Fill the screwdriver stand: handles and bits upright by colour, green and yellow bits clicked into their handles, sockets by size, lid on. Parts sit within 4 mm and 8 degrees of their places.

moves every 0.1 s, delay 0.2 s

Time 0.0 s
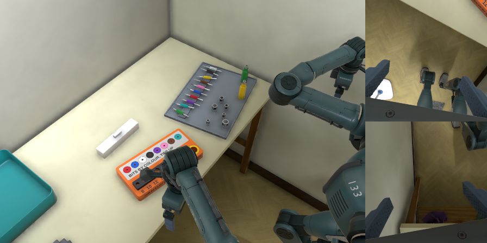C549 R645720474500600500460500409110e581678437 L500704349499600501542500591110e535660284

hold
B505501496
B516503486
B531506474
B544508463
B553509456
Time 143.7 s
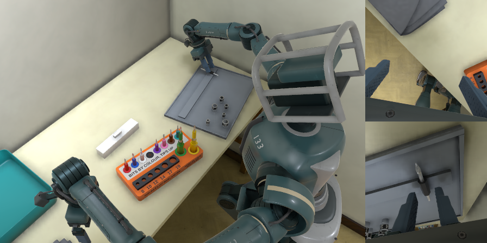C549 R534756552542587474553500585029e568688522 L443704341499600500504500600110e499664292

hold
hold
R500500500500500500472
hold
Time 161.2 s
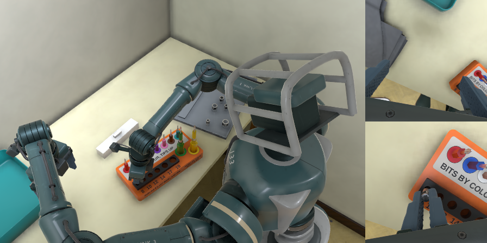C549 R462746396483599502508500600010e521676450 L416704367499600500537500593110e452664303

hold
R500502501
R500504501
R500505501
R500505500
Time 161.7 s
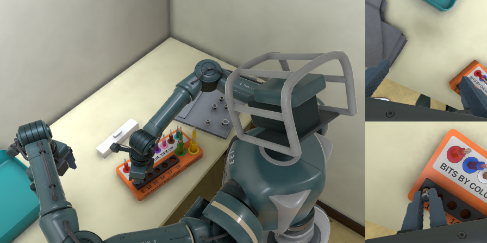C549 R462746396483599502508500600010e521676450 L416704367499600500537500593110e452664303

R500506500
R500506500
R500505500
R500505500
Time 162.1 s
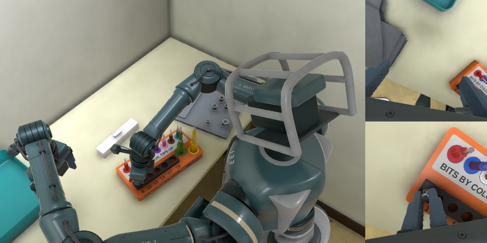C549 R462749396483599502508500600010e521677450 L416704367499600500537500593110e452664303

R500505500
R500505500500500500511
R500503500
hold
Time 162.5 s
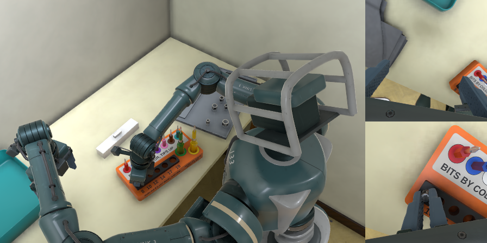C549 R462751396483599502508500600010e521678450 L416704367499600500537500593110e452664303

hold
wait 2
R500494500
R501487501
R503478509500500499500
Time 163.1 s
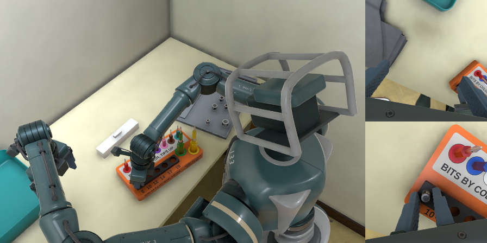C549 R462752396483599502508500600021e521679450 L416704367499600500537500593110e452664303

R506472520500499499500
R512471532500498499500
R518474541500498498508
R522478545500498497500
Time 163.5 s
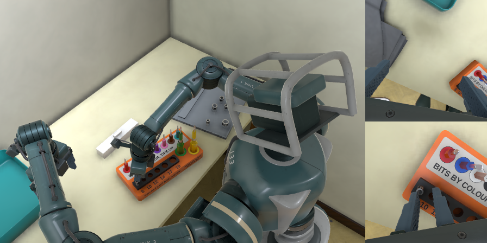C549 R464743400484599502507500600021e523674454 L416704367499600500537500593110e452664303

R525482545500498497500
R528485545500498498500
R531488545500498498500
R533492544500498497500
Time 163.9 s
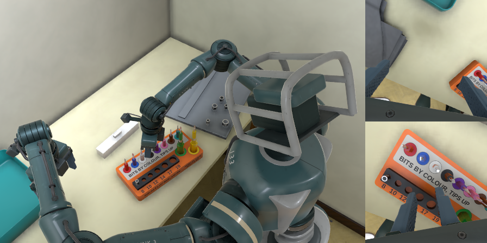C549 R473733419487599501504500600029e535669469 L416704367500600501537500593110e452664303

R534494542500497497500
R537498541500497497500
R539501540500498497500e545501521
R540504538500498497500
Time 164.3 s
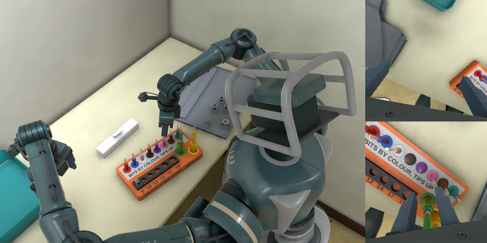C549 R487729439490599500500500600029e553668483 L416704367500600501537500593110e452664303

R540506536500498497500
R541512534500498497500
R542516532500497497500
R542522529501497497500
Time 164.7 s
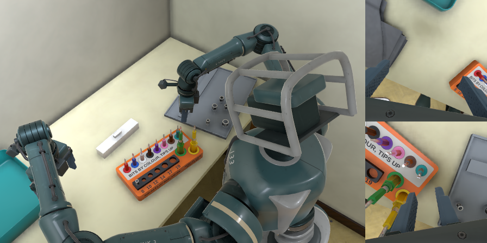C549 R504730456493600499497500600029e574670492 L416704367500600501537500593110e452664303

R539527526501498497500e542513503
R530531519500498497500
R521532511500498498500
R511526505500498498500
